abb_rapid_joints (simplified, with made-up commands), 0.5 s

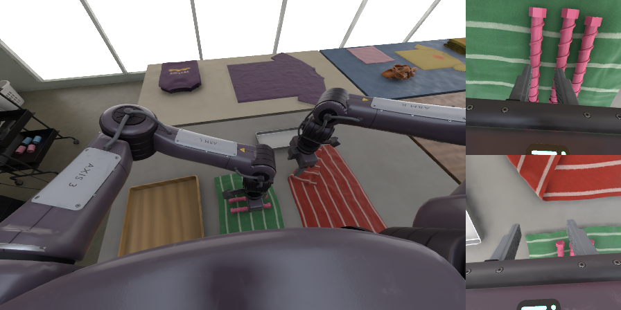R joints 101 67 -114 117 -76 -3 49, 398 -295 924, 0 0 -100, -100 0 0, 64. L joints 84 -8 -109 95 -72 -8 104, 299 -104 852, 0 0 -100, 100 0 0, 31. Torso joints 763. Base. Head -8 56. Camera 125 -13 1461, 55 -8 -83, -14 -99 0
T_ROB_R: MoveAbsJ [100.9,66.9,-113.9,117.5,-75.7,-2.7,49.5], v10, fine, tool0;
T_ROB_R: g_MoveTo 64.0;
T_ROB_L: MoveAbsJ [83.6,-8.5,-109.2,95.4,-72.3,-8.4,103.9], v10, fine, tool0;
T_ROB_L: g_MoveTo 31.1;
Set_torso [762.8];
Set_base [0.0,0.0,0.0];
Set_head [-8.0,56.1];

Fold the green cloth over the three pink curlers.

T_ROB_R: MoveAbsJ [96.9,55.2,-114.8,112.5,-70.7,-3.7,56.0], v150, fine, tool0;
T_ROB_R: g_MoveTo 67.0;
T_ROB_L: MoveAbsJ [92.2,1.4,-110.7,94.2,-69.1,0.4,92.8], v300, fine, tool0;
T_ROB_L: g_MoveTo 66.1;
Set_torso [760.7];
